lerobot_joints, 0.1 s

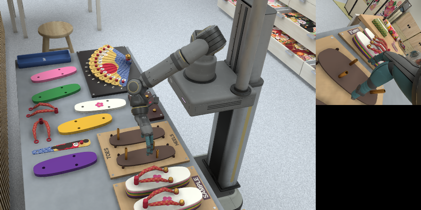R joints 105 -57 123 108 104 69 -125, 395 293 64, 2 3 -100, 0 100 3, 81, tips 13 -11 103, 18 86 105, 3 90 105. Torso joints 589. Base. Camera 706 1237 984, -28 -75 -60, -95 31 5
{"j1.pos": 105.1, "j2.pos": -57.3, "j3.pos": 122.9, "j4.pos": 108.4, "j5.pos": 103.5, "j6.pos": 68.7, "j7.pos": -125.4, "grip.pos": 100, "thumb_x.pos": 12.7, "thumb_y.pos": -10.6, "thumb_z.pos": 103.2, "index_x.pos": 17.5, "index_y.pos": 86.0, "index_z.pos": 105.2, "middle_x.pos": 3.3, "middle_y.pos": 89.7, "middle_z.pos": 105.1, "t1.pos": 589.2, "forward.pos": 0.0, "left.pos": 0.0, "turn_left.pos": 0.0}

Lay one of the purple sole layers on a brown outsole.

{"j1.pos": 110.2, "j2.pos": -57.5, "j3.pos": 119.7, "j4.pos": 97.0, "j5.pos": 96.2, "j6.pos": 73.5, "j7.pos": -117.1, "grip.pos": 100, "thumb_x.pos": 12.7, "thumb_y.pos": -10.6, "thumb_z.pos": 103.4, "index_x.pos": 17.6, "index_y.pos": 89.0, "index_z.pos": 104.1, "middle_x.pos": 3.3, "middle_y.pos": 89.9, "middle_z.pos": 105.0, "t1.pos": 589.1, "forward.pos": -0.2, "left.pos": -0.1, "turn_left.pos": 0.0}
